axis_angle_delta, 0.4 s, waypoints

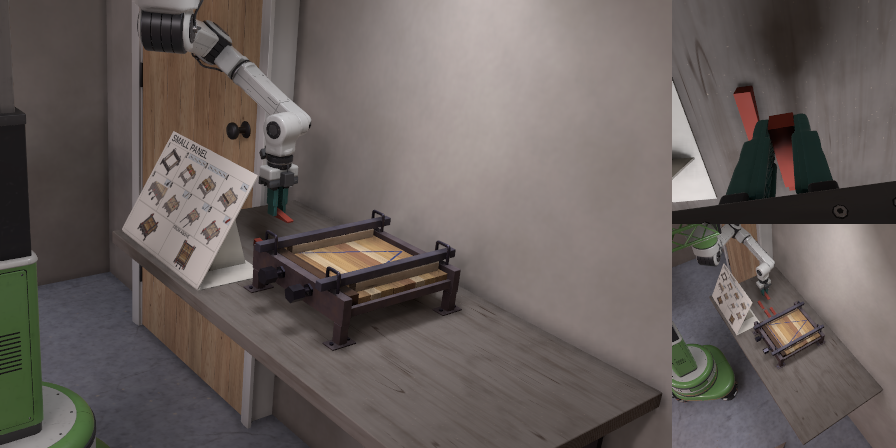R 647 -23 100, 0 0 -100, 100 6 0, 19. Base. Camera -550 -1696 842, 60 72 -35, 78 -62 8

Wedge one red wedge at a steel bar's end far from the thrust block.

position: 1.7 -6.7 3.9; rotation: 0.00 0.00 1.00 25.2; gripper: 0.0
base: 0.0 0.0 0.0
